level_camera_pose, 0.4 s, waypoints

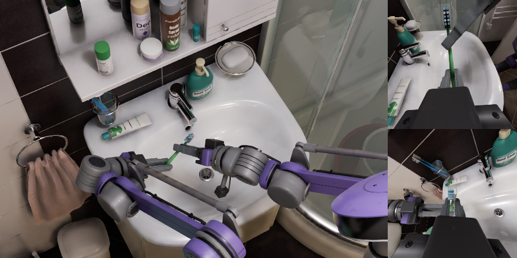R -5 1486 733, -67 57 48, 73 60 32, 11. L -45 1542 711, 70 60 38, 48 0 -88, 9. Camera 2480, 2 88 47, 100 -2 0
R499872433433557548573560532011 L489886428570560538548500412009

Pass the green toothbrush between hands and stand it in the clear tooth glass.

R499871433433557547573560532000 L489886428570560538548500412034
